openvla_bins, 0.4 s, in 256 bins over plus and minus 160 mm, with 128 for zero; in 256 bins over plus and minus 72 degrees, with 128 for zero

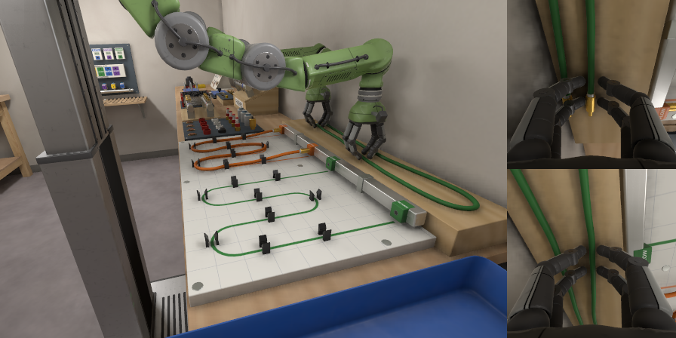R 315 -48 788, 4 92 40, -100 6 -6, 14, tips 18 -15 147, 18 16 147, -18 16 147, -18 -16 147. L 261 -188 1112, 6 91 41, -99 12 -12, 18, tips 19 17 147, 18 -17 147, -18 -17 147, -18 17 147. Base. Camera 299, -3 -92 -40

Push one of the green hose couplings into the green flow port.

128 129 128 128 128 128 0 128 134 128 128 124 128 128 124 128 128 132 128 128 129 128 128 128 128 0 128 123 128 128 132 128 128 130 128 128 126 128 128 128 128
